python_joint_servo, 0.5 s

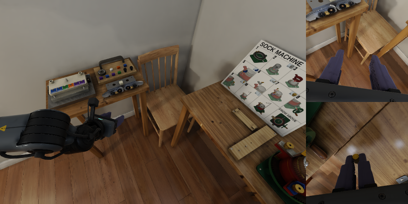R joints -8 126 -53 90 -27 44 -83, 234 -708 58, 0 15 -99, -1 -99 -15, 11. L joints 118 55 -118 137 -56 -38 -27, 494 197 148, 73 -13 -67, -17 -98 0, 50. Torso joints 509. Base. Camera 234 8 625, 60 6 -80, 11 -99 0
right.servo_j([-0.135, 2.191, -0.925, 1.566, -0.467, 0.766, -1.454])
right.gripper.move(0.011)
left.servo_j([2.051, 0.967, -2.063, 2.398, -0.973, -0.656, -0.467])
left.gripper.move(0.050)
torso.move(0.509)
base.move(0.000, 0.000, 0.000)

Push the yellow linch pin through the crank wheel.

right.servo_j([0.236, 2.198, -1.246, 1.669, -0.189, 0.752, -1.591])
right.gripper.move(0.000)
left.servo_j([2.052, 0.965, -2.063, 2.398, -0.975, -0.657, -0.464])
